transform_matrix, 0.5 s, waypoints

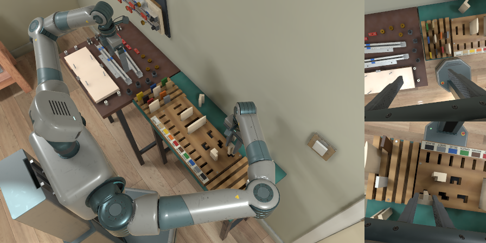R 608 -185 68, -14 0 -99, 0 100 0, 38. L 418 412 272, 0 0 -100, 0 -100 0, 128. Base. Camera 144 -550 1200, 28 46 -84, 80 -60 -6
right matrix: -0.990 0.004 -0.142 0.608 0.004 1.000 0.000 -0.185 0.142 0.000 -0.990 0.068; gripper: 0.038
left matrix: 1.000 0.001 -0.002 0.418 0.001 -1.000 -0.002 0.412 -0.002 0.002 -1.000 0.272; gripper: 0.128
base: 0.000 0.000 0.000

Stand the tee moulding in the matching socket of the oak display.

right matrix: -0.990 0.003 -0.142 0.607 0.003 1.000 0.000 -0.185 0.142 -0.001 -0.990 0.061; gripper: 0.028
left matrix: 1.000 0.001 -0.001 0.418 0.001 -1.000 -0.001 0.412 -0.001 0.001 -1.000 0.273
base: 0.001 0.000 0.000
